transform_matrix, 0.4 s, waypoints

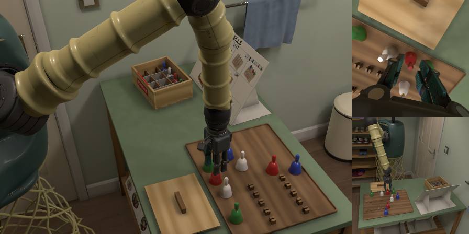R 580 -428 89, 0 0 -100, 25 97 0, 40. Base. Camera -190 -1130 1125, 51 59 -62, 74 -67 -4
matrix: -0.967 0.255 -0.003 0.580 0.255 0.967 -0.001 -0.428 0.003 -0.001 -1.000 0.089; gripper: 0.040
base: 0.000 0.000 0.000

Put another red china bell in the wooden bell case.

matrix: -0.967 0.255 0.001 0.580 0.255 0.967 -0.001 -0.428 -0.001 0.000 -1.000 0.077
